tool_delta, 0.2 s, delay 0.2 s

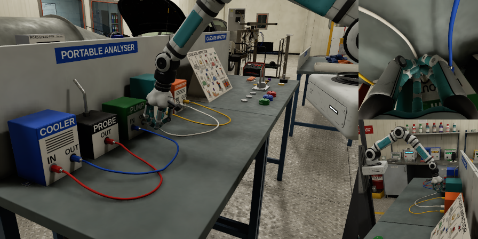R -91 375 1044, -20 97 11, -96 -22 17, 5, tips 0 -12 145, 14 -7 146, 6 8 143, -8 5 144, -4 -3 141. Base. Camera 419, 0 32 95, 100 0 0

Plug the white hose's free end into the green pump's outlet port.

R499499499500500500525t500481500i516497498m513517501r489520501l474494504 B500500500
